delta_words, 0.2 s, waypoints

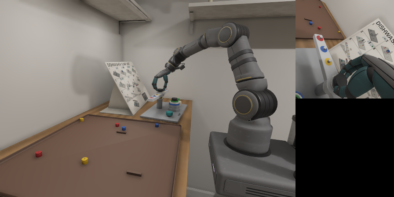R 74 157 899, 0 100 -1, -99 0 -13, 25, tips 12 20 104, 20 58 105, 5 58 105. Base. Camera 283, 1 23 97, 100 -3 0

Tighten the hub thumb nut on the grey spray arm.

R right 0 cw 30 close 15t502515496i499494499m500494498
